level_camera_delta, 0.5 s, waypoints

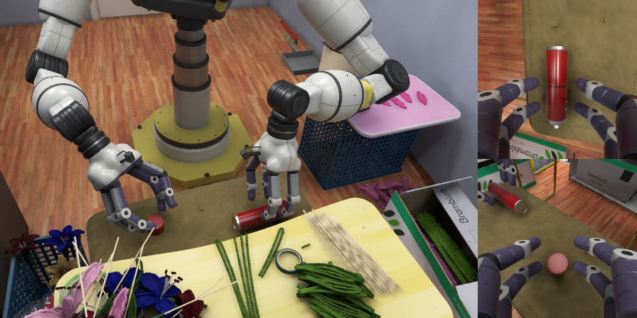R -183 892 708, 63 69 -34, -48 1 -88, 67, tips 29 -46 235, 29 47 234, -29 47 234, -29 -47 234. L 147 896 772, -6 97 -23, -36 20 91, 75, tips 29 50 234, 29 -51 235, -29 -51 235, -29 51 235. Camera 1292, 5 68 73, 100 -7 0

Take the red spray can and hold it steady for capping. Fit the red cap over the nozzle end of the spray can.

R510525495499501500498t500501499i500500500m500500500r500500500 L499526493499500500482t500490500i500510500m500510500r500490500
